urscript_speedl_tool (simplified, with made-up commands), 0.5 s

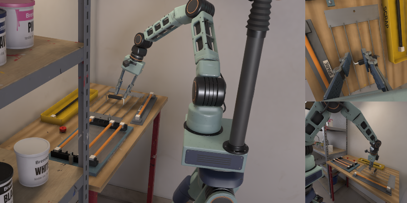R -98 722 1768, -32 95 -3, -92 -30 23, 34. Base. Camera 795, 3 39 92, 100 -7 0

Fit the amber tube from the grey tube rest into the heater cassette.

speedl(in_tool([-0.078, -0.195, -0.077, 0.03, 0.11, -0.04]), a=5)
rq_move(193)
set_base([0.000, 0.000, 0.000])
